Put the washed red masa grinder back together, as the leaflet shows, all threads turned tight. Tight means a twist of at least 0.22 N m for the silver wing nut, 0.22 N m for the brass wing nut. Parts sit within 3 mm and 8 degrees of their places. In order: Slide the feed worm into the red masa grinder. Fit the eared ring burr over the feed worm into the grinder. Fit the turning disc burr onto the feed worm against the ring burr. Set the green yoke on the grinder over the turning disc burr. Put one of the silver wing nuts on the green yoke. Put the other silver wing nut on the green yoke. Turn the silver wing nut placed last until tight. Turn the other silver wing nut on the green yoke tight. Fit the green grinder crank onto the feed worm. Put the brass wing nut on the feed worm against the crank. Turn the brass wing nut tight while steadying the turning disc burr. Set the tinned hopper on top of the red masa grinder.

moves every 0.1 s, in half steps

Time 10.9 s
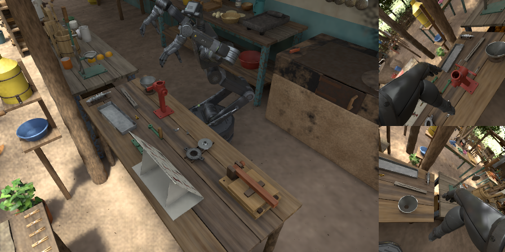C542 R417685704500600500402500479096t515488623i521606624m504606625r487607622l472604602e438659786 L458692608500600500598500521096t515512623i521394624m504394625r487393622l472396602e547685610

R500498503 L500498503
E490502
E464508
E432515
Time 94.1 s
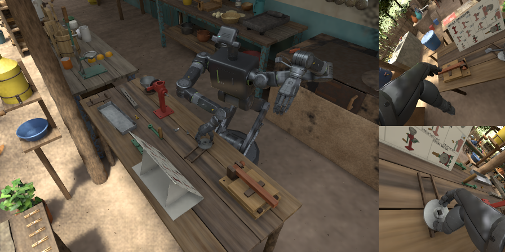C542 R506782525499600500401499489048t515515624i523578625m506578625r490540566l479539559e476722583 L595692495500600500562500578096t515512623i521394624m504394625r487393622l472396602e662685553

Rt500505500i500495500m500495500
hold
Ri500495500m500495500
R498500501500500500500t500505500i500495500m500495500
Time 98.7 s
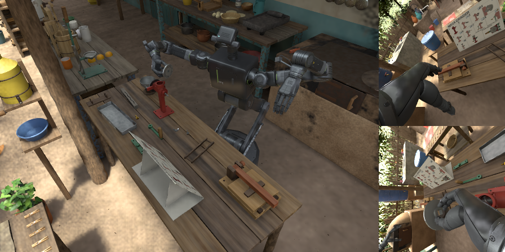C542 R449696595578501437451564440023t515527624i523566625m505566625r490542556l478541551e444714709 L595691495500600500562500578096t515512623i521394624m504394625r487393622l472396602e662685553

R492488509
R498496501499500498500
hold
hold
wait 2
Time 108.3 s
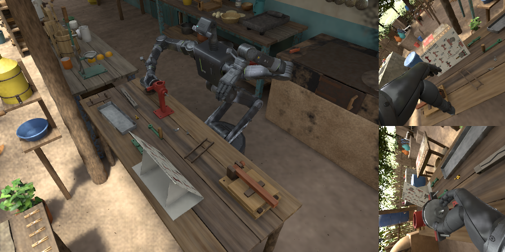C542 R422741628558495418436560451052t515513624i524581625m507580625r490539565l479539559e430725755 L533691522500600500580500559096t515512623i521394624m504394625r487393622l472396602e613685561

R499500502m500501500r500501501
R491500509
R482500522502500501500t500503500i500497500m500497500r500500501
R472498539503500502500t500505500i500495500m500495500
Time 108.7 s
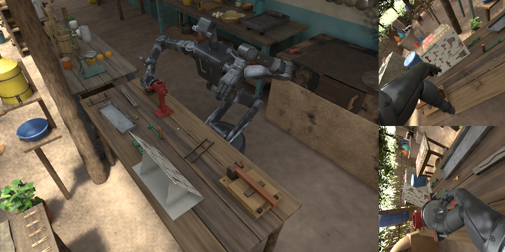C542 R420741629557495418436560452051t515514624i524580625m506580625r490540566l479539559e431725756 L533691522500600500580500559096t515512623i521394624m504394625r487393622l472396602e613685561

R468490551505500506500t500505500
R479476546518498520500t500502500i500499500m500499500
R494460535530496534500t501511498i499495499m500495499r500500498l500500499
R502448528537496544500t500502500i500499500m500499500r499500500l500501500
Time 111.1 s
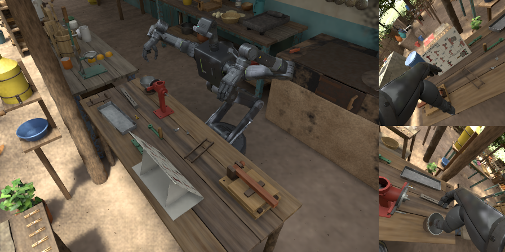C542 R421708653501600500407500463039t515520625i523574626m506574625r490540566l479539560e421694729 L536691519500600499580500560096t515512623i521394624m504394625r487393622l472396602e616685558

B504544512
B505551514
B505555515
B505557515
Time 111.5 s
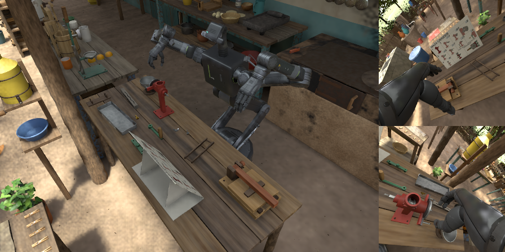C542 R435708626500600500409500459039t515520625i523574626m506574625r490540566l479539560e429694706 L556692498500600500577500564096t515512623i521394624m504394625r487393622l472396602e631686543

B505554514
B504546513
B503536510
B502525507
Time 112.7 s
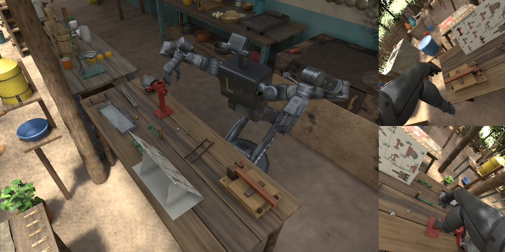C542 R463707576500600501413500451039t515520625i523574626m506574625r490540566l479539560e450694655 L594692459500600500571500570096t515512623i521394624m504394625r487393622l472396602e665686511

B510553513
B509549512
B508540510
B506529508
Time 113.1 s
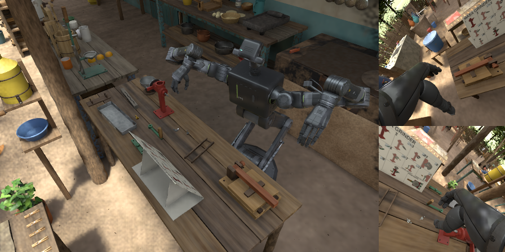C542 R475707556500600501415500448039t515520625i523574626m506574625r490540566l479539560e461695633 L610692442500600501569500572096t515512623i521394624m504394625r487393622l472396602e681685496

B503518505
B501508502
B503510503
B507522506
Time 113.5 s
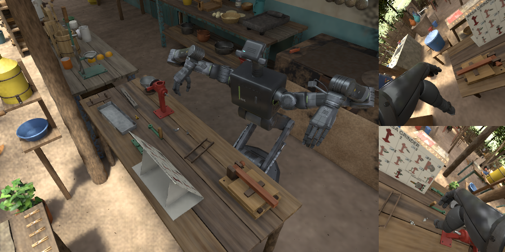C542 R477708552501600499415500447039t515520625i523574626m506574625r490540566l479539560e464695627 L614690441500600499568500573096t515512623i521394624m504394625r487393622l472396602e685685492

B511536510
B514547512
B516554514
B516556515
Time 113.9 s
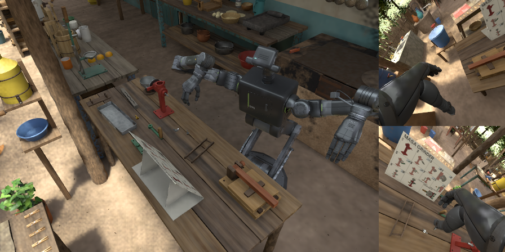C542 R491707526500600501417500444039t515520625i523574626m506574625r490540566l479539560e472694604 L632692420500600501565500576096t515512623i521394624m504394625r487393622l472396602e699686478

B515554515
B514548513
B512539511
B508528508
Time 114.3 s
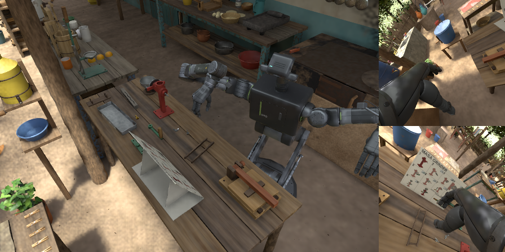C542 R504708505500600501419500441039t515520625i523574626m506574625r490540566l479539560e483695581 L649692404500600501562500578096t515512623i521394624m504394625r487393622l472396602e714685464

B504515504
hold
hold
hold
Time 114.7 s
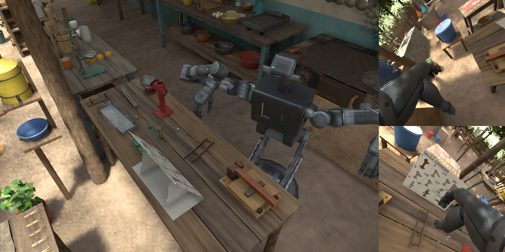C542 R504708504500600500420500440039t515520625i523574626m506574625r490540566l479539560e485695577 L649691404500600500562500578096t515512623i521394624m504394625r487393622l472396602e717685462

hold
R505498493
hold
hold
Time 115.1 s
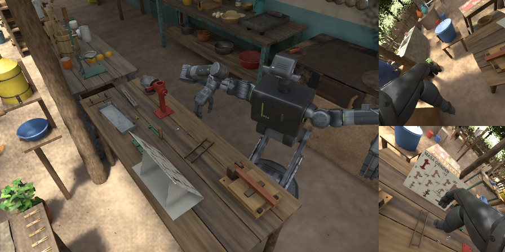C542 R505708503500600500420500440039t515520625i523574626m506574625r490540566l479539560e485694576 L650692403500600500562500578096t515512623i521394624m504394625r487393622l472396602e717685461

hold
R477510506e503502526
R452524511e504516546
R424540518e504536562
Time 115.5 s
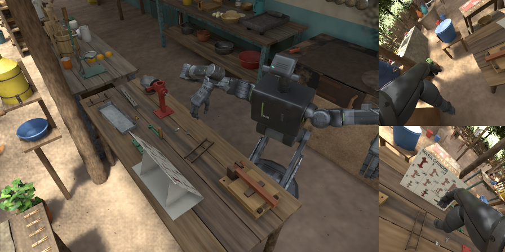C542 R499711504500600500420500440039t515520625i523574626m506574625r490540566l479539560e485696581 L650692403500600500562500578096t515512623i521394624m504394625r487393622l472396602e717685461

R404554521
R387560525
R379564526
R378566527
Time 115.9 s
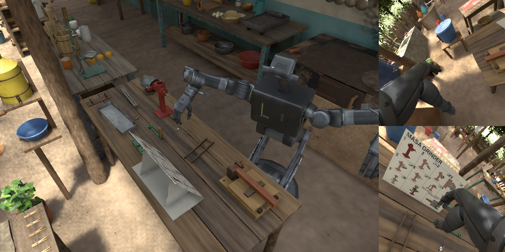C542 R475724509501600501420501440039t515520625i523574626m506574625r490540566l479539560e487706594 L650691403500600500562500578096t515512623i521394624m504394625r487393622l472396602e717685461

R378566527
R378566525
R378566525
R378566525
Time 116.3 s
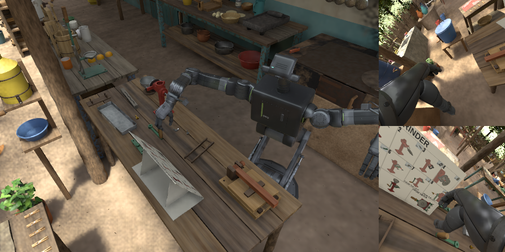C542 R449738514501600501420501440039t515520625i523574626m506574625r490540566l479539560e489713601 L650691403500600500562500578096t515512623i521394624m504394625r487393622l472396602e717685461

R380564523
R378564525498500501500
R380564523
R378566522
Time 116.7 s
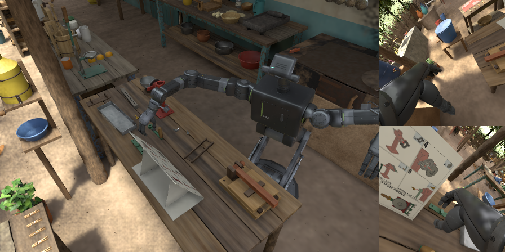C542 R426751519501600500420501440039t515520625i523574626m506574625r490540566l479539560e487716598 L650691403500600500562500578096t515512623i521394624m504394625r487393622l472396602e717685461

R383566521e481510448
R397568519e480510444
R419568514
R453562505
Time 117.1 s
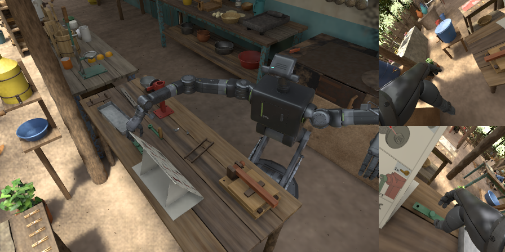C542 R403767523501600501420501440039t515520625i523574626m506574625r490540566l479539560e484718587 L650692403500600500562500578096t515512623i521394624m504394625r487393622l472396602e717686461

R483546498
R497526497
R502508499
R503500497
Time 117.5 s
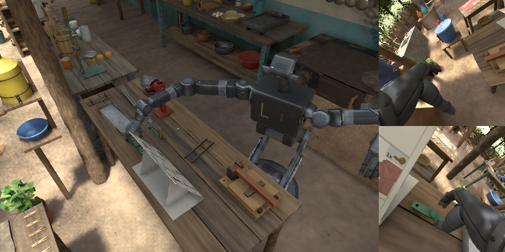C542 R402773523500600500420500440039t515520625i523574626m506574625r490540566l479539560e483721584 L650691403500600500562500578096t515512623i521394624m504394625r487393622l472396602e717685461

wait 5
R502496499
hold
hold
hold
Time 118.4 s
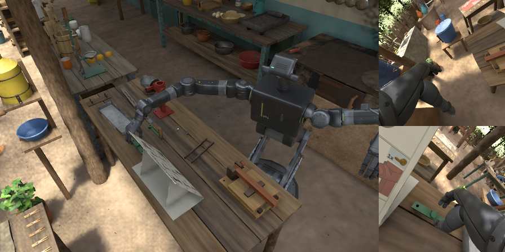C542 R402772523500600500420500440039t515520625i523574626m506574625r490540566l479539560e483721584 L650691403500600500562500578096t515512623i521394624m504394625r487393622l472396602e717685461

R504512499
R506528498
R504536499
R503536500
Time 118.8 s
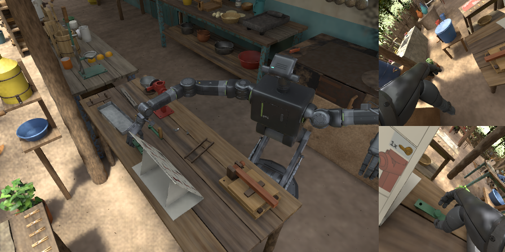C542 R403778522500600500420500440039t515520625i523574626m506574625r490540566l479539560e483722584 L650691403500600500562500578096t515512623i521394624m504394625r487393622l472396602e717685461

R500532500
R500528500
R502514499
R503504500
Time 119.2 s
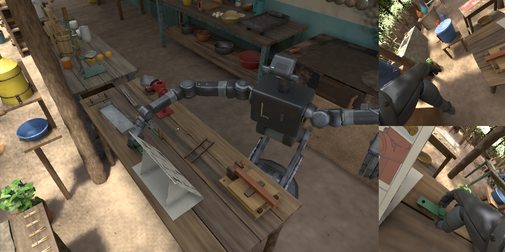C542 R403784522500600500420500440039t515520625i523574626m506574625r490540566l479539560e483725584 L650691403500600500562500578096t515512623i521394624m504394625r487393622l472396602e717685461

hold
Rt500504500i500497500m500497500
Rt500506500i500494500m500495500
Rm500495500
Rt500505500i500494500m500495500
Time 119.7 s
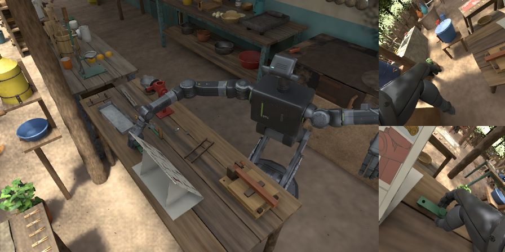C542 R403784522500600500420500440030t515525625i523569626m506570626r490540566l479539560e483724584 L650691403500600500562500578096t515512623i521394624m504394625r487393622l472396602e717685461

Rt500505500i500494500m500495500
Rt500505500i500494500m500494500
Rt500505500i500494500m500494500
Rt500504499i500497499m500498499
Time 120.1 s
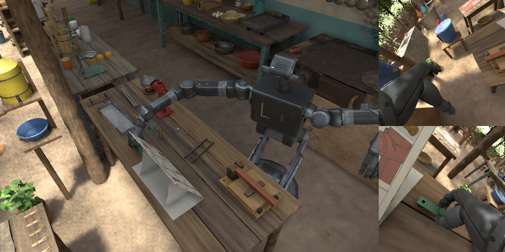C542 R403784522500600500420500440021t515528625i524565626m506565626r490540566l479539560e483724584 L650691403500600500562500578096t515512623i521394624m504394625r487393622l472396602e717685461

Rt501514496i499493498m499495497r500501498l500500498
Rt503524491i498489496m499491495r500500497l501500497
Rt503526490i498487495m499489495r500500497
Rt503526490i498486495m500487495r500500497l501501497
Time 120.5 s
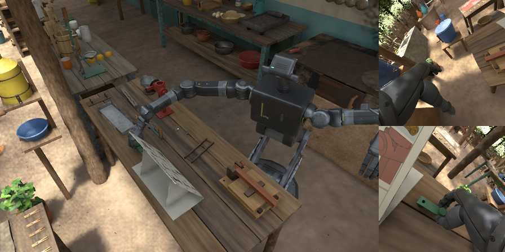C542 R403784522500600500420500440018t515530624i524564626m506564625r490540563l479539557e483724584 L650691403500600500562500578096t515512623i521394624m504394625r487393622l472396602e717685461

Rt503525491r500500497
Rr500500497l500500498
Rm499488495r500500497l500500498
R500494500
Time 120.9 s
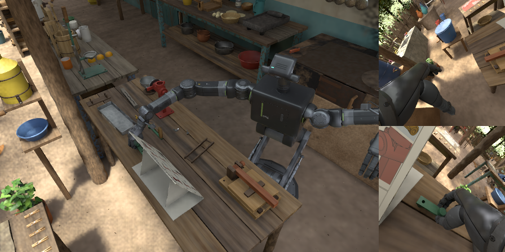C542 R403784522500600500420500440018t515530624i524563625m507563625r490540560l479540554e483724584 L650691403500600500562500578096t515512623i521394624m504394625r487393622l472396602e717685461

R500476500r500501497l500501498
R504454499
R514438499497504497500
R527432496494510489500r499501499l500501498
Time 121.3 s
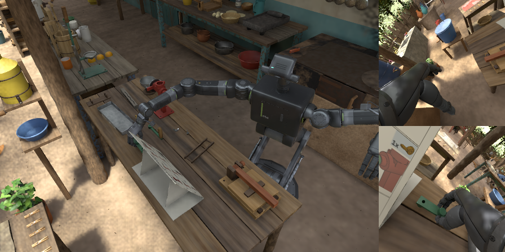C542 R404777522501600499419501441018t515530624i524563625m506563625r490541557l479541552e484722585 L650691403500600500562500578096t515512623i521394624m504394625r487393622l472396602e717685461

R552426491488520479500e508472529
R575424488483530470500e512470540
R590422486480534462500r500502499
R598420484479536458500 L503500500
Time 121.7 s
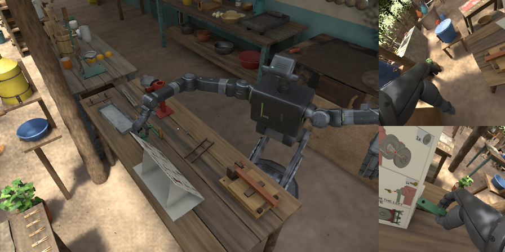C542 R416764520516598489412509454018t515530624i524563625m506564625r490542556l478542551e486717593 L650691403500600500562500578096t515512623i521394624m504394625r487393622l472396602e717685461

R600416480482536455500
R601420482485534453500
R600420483485532450500
R601420482487532449500
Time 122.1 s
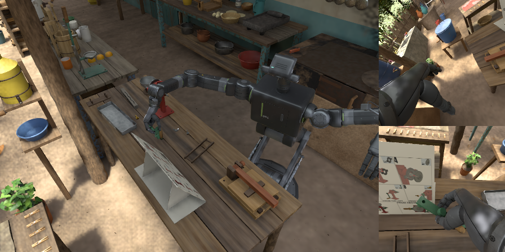C542 R440745515544584467410538477018t515530624i524563625m506564625r490543556l478542551e488715598 L650691403500600500562500578096t515512623i521394624m504394625r487393622l472396602e717685461

R601422482491530448500
R601422482491528445500
R601422482493524444500
R600422480494520443500
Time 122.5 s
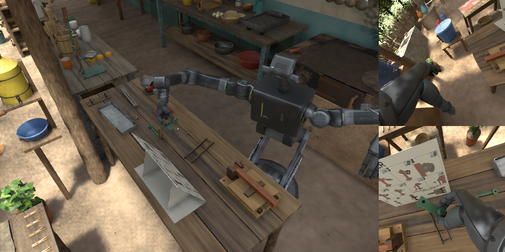C542 R462728512562561452427568492018t515530624i524563625m506564625r490543556l478542551e488713599 L650691403500600500562500578096t515512623i521394624m504394625r487393622l472396602e717685461

R602422479496518441500e496484495
R602424479499516442500
R603424481499514442500
R603426481499510439500
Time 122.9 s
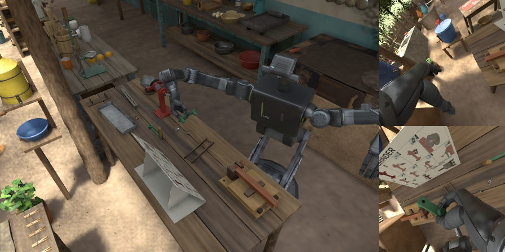C542 R484712507575532442459591498018t515530624i524563625m506564625r490543556l478542551e488710599 L650691403500600500562500578096t515512623i521394624m504394625r487393622l472396602e717685461

R596428481499508442500
R584436483500506449500
R564452487500504462500
R544468490499500473500
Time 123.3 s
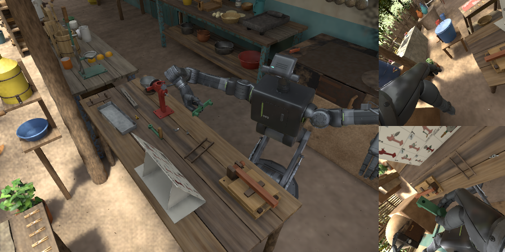C542 R501698504578506438493600500018t515530624i524563625m506564625r490543556l478542551e488710598 L650691403500600500562500578096t515512623i521394624m504394625r487393622l472396602e717685461

R523480494499500486500
R507490496499500493500
hold
hold
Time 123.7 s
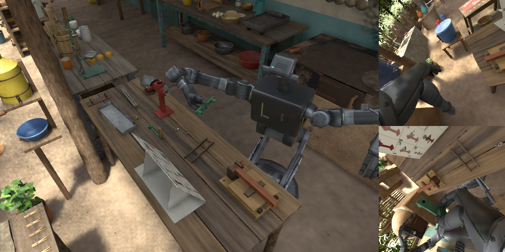C542 R504696503578500438500600500018t515530624i524563625m506564625r490543556l478542551e488710598 L650691403500600500562500578096t515512623i521394624m504394625r487393622l472396602e717685461

hold
hold
R500500500
hold
hold
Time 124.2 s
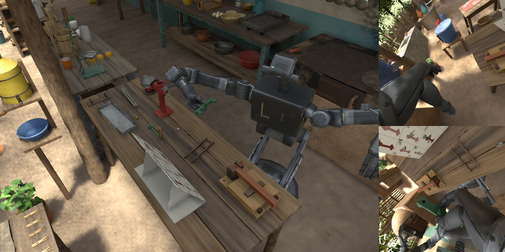C542 R504696503578500438500600500018t515530624i524563625m506564625r490543556l478542551e488710598 L650691403500600500562500578096t515512623i521394624m504394625r487393622l472396602e717685461

hold
B499497499
B496487496
R498498504 B492473493
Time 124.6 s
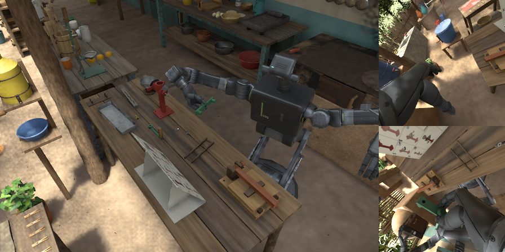C542 R504696504578500438500600500018t515530624i524563625m506564625r490543556l478542551e487710600 L649692403500600501562500578096t515512623i521394624m504394625r487393622l472396602e716685463

B488460490
B486451487
B484445485
B483443484
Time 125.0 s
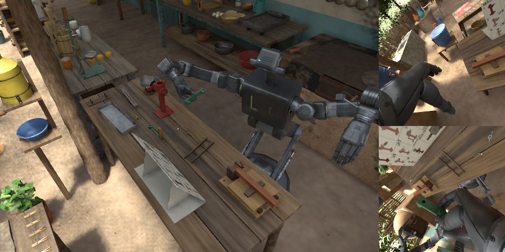C542 R489696528576499435501600500018t515530624i524563625m506564625r490543556l478542551e477710623 L630691422500600500565500576096t515512623i521394624m504394625r487393622l472396602e700685477

B484446485
B485452487
B488462490
B492473492
